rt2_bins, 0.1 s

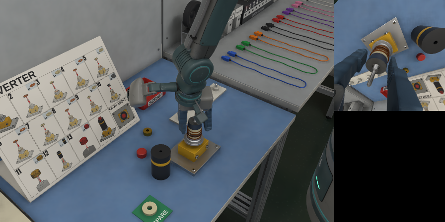R 527 -56 102, 9 -19 -98, 90 44 0, 54. Base. Camera 334 632 748, 26 -73 -64, -94 -34 1

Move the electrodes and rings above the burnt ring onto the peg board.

0 127 127 128 129 127 128 124 128 128 128
